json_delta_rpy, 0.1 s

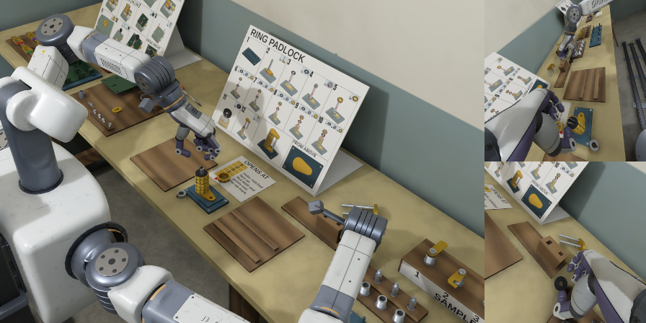R 544 -364 17, -6 15 -99, 94 34 0, 25, tips 16 19 106, 16 74 107, 7 44 75, -10 40 66, -21 39 60. L 414 7 115, -11 -10 -99, -59 81 -1, 19, tips 17 -23 106, 17 -70 108, 6 -43 74, -10 -41 66, -22 -39 59. Base. Camera -173 -817 952, 51 57 -64, 76 -65 1

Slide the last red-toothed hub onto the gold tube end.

{"left": {"position": {"x": -2.7, "y": 1.2, "z": -1.4}, "rotation": {"roll": 0.0, "pitch": 0.0, "yaw": 7.5}, "grip": 0.20}}
